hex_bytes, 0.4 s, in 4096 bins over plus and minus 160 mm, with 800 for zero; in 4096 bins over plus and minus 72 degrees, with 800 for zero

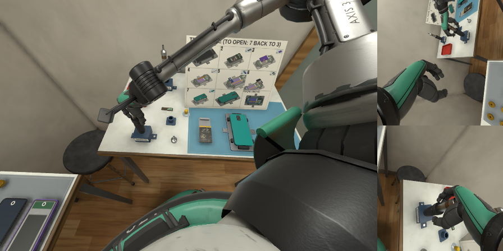R -160 378 282, 1 100 2, -79 0 61, 42, tips 14 18 124, 24 75 125, 6 76 125, -10 41 66, -21 39 59. L -484 194 114, -30 91 30, -70 1 -71, 32, tips 15 -23 124, 24 -70 125, 6 -71 125, -10 -40 66, -21 -39 59. Base. Head -32 51. Camera 1309, 4 83 56, 100 -5 0

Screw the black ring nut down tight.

7F27F580880B7FF4E68F58008008008008008008008008008008008007FF80C808800800800800800800A85800800800800800800800800800800800800800800800800800800800800
